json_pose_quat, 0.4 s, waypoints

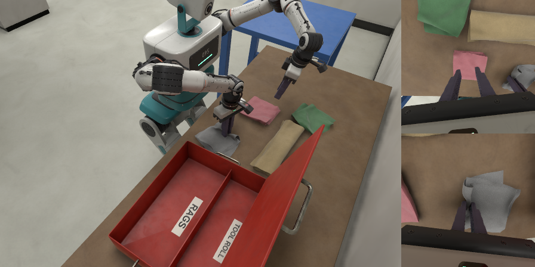R 349 -120 15, -1 -2 -100, -27 -96 2, 12. L 462 98 148, -21 0 -98, 19 -98 -4, 39. Base. Camera 704 -803 904, -38 53 -76, 81 59 1
{"right": {"position": [0.349, -0.120, 0.015], "rotation": [0.009, 0.990, -0.139, -0.002], "gripper": 0.012}, "left": {"position": [0.462, 0.098, 0.148], "rotation": [0.011, -0.989, -0.098, 0.106], "gripper": 0.039}, "base": [0.000, 0.000, 0.000]}

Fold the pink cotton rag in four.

{"right": {"position": [0.346, -0.132, 0.014], "rotation": [0.012, 0.990, -0.139, -0.006], "gripper": 0.006}, "left": {"position": [0.462, 0.097, 0.148]}}
